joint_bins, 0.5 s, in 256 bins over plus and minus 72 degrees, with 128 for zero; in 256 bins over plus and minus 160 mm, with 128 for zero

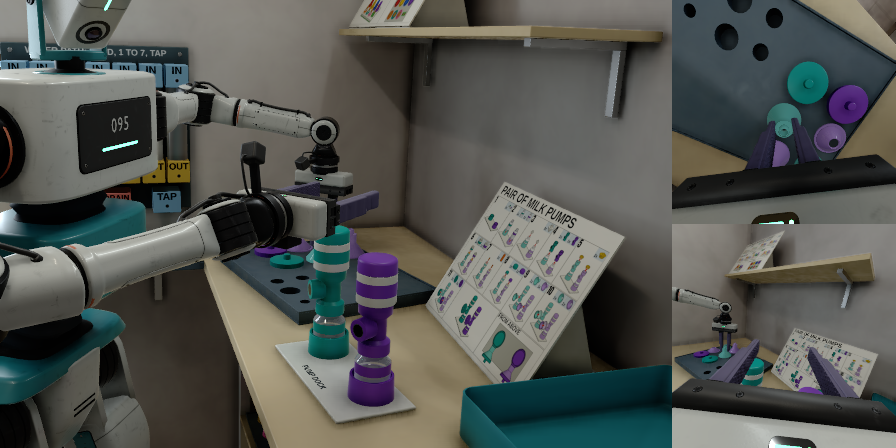R joints 66 48 -75 116 -41 8 -64, 479 47 309, 31 95 0, 95 -31 0, 90. L joints 91 100 -100 92 90 -81 -111, 303 614 72, 0 0 -100, -98 21 0, 29. Torso joints 379. Base. Camera 714 -959 529, -23 94 -25, 97 24 3

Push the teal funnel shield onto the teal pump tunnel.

128 128 128 128 128 128 128 180 132 118 142 123 146 103 133 36 128 128 128 128
